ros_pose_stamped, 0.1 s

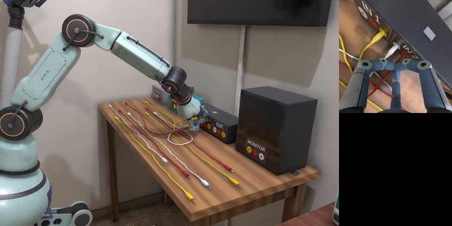R 622 -147 35, 54 19 -82, 29 -96 -4, 0, tips 0 -9 133, 5 3 130, -7 6 134. Base. Camera 45 -1046 436, 42 85 -31, 90 -44 1
pose: {position: {x: 0.6221, y: -0.1471, z: 0.0353}, orientation: {x: -0.944, y: -0.132, z: -0.295, w: 0.060}}
gripper: {position: 0.0000}
thumb: {thumb_x: 0.0000, thumb_y: -0.0090, thumb_z: 0.1330}
index: {index_x: 0.0047, index_y: 0.0026, index_z: 0.1304}
middle: {middle_x: -0.0070, middle_y: 0.0062, middle_z: 0.1341}
base: {forward: 0.0000, left: 0.0000, turn_left: 0.000}

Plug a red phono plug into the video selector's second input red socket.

pose: {position: {x: 0.6185, y: -0.1470, z: 0.0348}, orientation: {x: -0.944, y: -0.132, z: -0.296, w: 0.060}}
gripper: {position: 0.0117}
thumb: {thumb_x: 0.0000, thumb_y: 0.0080, thumb_z: 0.1190}
index: {index_x: -0.0144, index_y: -0.0085, index_z: 0.1123}
middle: {middle_x: 0.0149, middle_y: -0.0088, middle_z: 0.1101}
